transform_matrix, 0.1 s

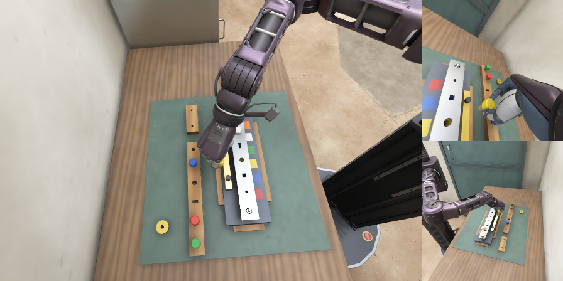R 459 -328 116, 0 -1 -100, 92 40 0, 9, tips 13 24 104, 13 53 105, 6 38 53, -8 34 48, -18 34 44. Base. Camera 574 -166 599, -24 -40 -89, -82 56 -3
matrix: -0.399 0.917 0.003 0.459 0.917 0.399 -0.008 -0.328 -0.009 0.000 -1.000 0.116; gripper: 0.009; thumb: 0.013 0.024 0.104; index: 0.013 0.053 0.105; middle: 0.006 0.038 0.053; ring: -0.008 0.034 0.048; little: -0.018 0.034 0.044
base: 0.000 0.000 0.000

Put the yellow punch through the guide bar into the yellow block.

matrix: -0.470 0.883 -0.003 0.417 0.883 0.470 -0.001 -0.317 0.000 -0.003 -1.000 0.118; gripper: 0.000; thumb: 0.013 0.036 0.101; index: 0.015 0.042 0.101; middle: 0.006 0.038 0.052; ring: -0.008 0.035 0.047; little: -0.018 0.035 0.044
